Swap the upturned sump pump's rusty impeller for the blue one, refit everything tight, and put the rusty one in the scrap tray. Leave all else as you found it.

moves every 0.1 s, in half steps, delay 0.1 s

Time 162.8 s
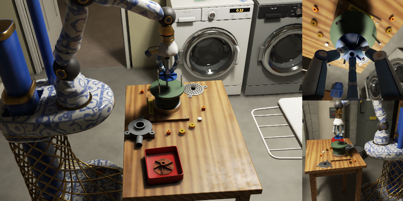C537 R510696556501600500504500600015t500483646i512507646m487507646e436599543

R497516498
hold
R500500500
hold
Rt500515492i482489489m519488487
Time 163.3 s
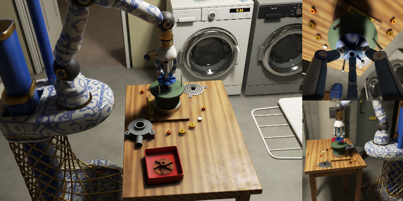C537 R509699556500600500504500600015t500483646i512507646m487507646e437600542

R499502502500500496500t500524485i472483478m529482476
R501504503501500491500t500528482i468481472m534480470
R499504502i467481472
R499506502
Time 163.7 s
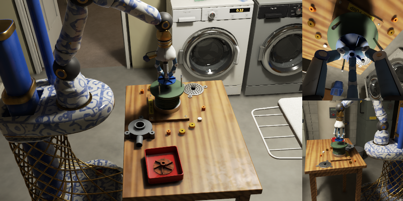C537 R509699556504600500504500600014t500484645i512507645m487507646e435599543

R500508500i468480473
R500510500
R500510500
R500510500
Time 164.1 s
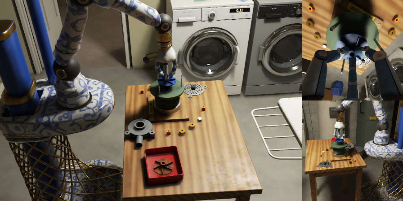C537 R509701556504600500504499600014t500484645i512507645m487507646e436599543

R500514500
R500516500
R498516499
R498516499
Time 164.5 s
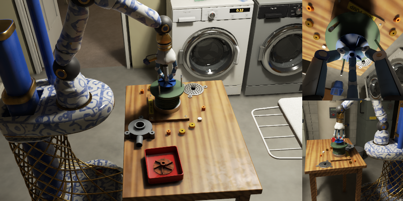C537 R509703556504600500504500600014t500484645i512507645m487507646e437600542

R500516500
R500516500
R500516500
R499516502
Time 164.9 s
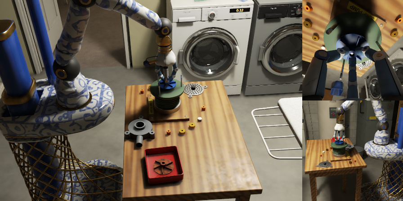C537 R509706556504600500504500600014t500484645i512507645m487507646e438600542

R499516502
R500516500
R500516500
R500516500
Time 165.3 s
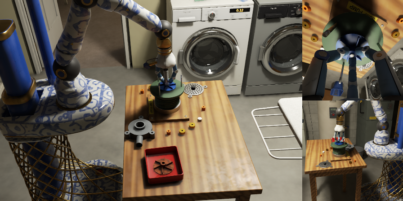C537 R509708556504600500504500600014t500484645i512507645m487507646e439601542

R500518500i469480474m534480470
R499518502
R500522500
R500526500i467481472m534481471
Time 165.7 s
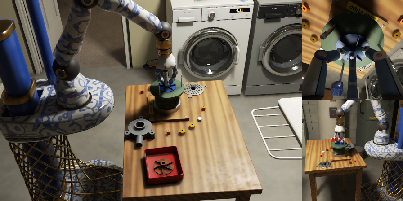C537 R509709556505600500504500600013t500484645i512507645m487507646e440601542

R502500501500500500500
R502500501
hold
hold
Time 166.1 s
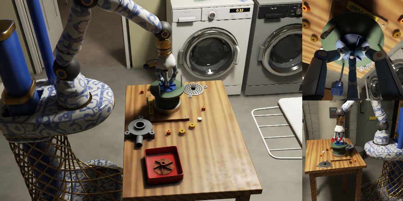C537 R509709556505600500504500600013t500484645i512507645m487507646e439601542

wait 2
R500502500t500524485i470482475m532482474
Rt500512494i485491491m516491490
Rt500499500i500500501m501500500
Rt500499500i501500500m499501500
R500502500t500499500i501501500m498500500
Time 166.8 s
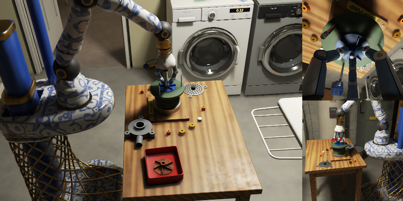C537 R509709556505600500504500600016t500482645i513508646m487508646e439601542

R500498500501500503500t500499500i501501500m498500500
R500480500500500504500t500497500i503501500m497501500
R503458499500500504500t500492500i508504500m492505499
R510432495500500504500t500492501m493505500
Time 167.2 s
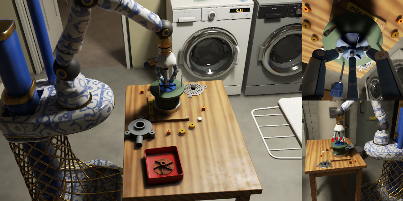C537 R509706556503600500504500600022t500480645i515509646m484509646e439601542

R524422484500502504500t500496501
R550452466500502504500i503501501m498501501
R574496450501504503500
R582538445500504500500
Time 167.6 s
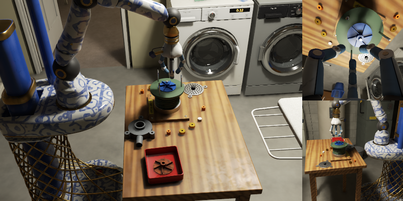C537 R517694551500600500505500600035t500474646i522513646m478513647e440601541

R573562449500504500500
R565576454501504498500
R563584457499506497500
R555590462499506497500
